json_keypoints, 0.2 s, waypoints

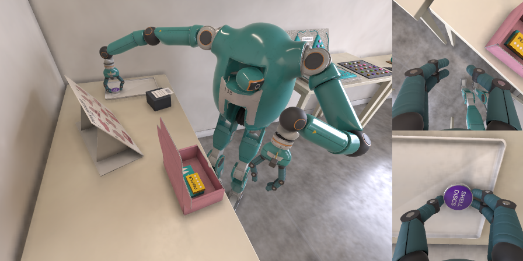R 225 -796 22, 0 1 -100, 84 -54 0, 49, tips 0 -33 146, 12 34 147, -12 32 147. L 446 252 136, 31 -1 -95, 1 -100 2, 33, tips 0 26 145, 12 -24 146, -12 -24 146. Base. Camera 912 264 699, -64 -39 -66, -56 83 4
{"right": {"points": [224.5, -796.8, 142.3, 195.8, -777.2, 22.4, 253.9, -814.5, 22.3], "thumb": [0.0, -33.1, 145.5], "index": [11.5, 33.8, 146.8], "middle": [-11.5, 32.2, 146.6]}, "left": {"points": [408.6, 253.5, 249.7, 446.5, 225.6, 136.3, 446.0, 278.2, 135.3], "thumb": [0.0, 25.7, 145.1], "index": [11.5, -24.1, 146.2], "middle": [-11.5, -23.9, 146.1]}, "base": [0.0, 0.0, 0.000]}

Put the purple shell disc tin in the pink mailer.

{"right": {"points": [224.8, -795.7, 157.8, 202.1, -780.5, 37.9, 247.7, -809.6, 37.8], "thumb": [0.0, -24.0, 144.0], "index": [11.5, 25.8, 145.8], "middle": [-11.5, 25.3, 145.6]}, "left": {"points": [408.1, 253.7, 249.6, 446.5, 225.9, 136.3, 446.0, 278.0, 135.4], "thumb": [0.0, 25.4, 145.0], "index": [11.5, -24.2, 146.2], "middle": [-11.5, -24.5, 146.1]}, "base": [0.0, 0.1, 0.000]}
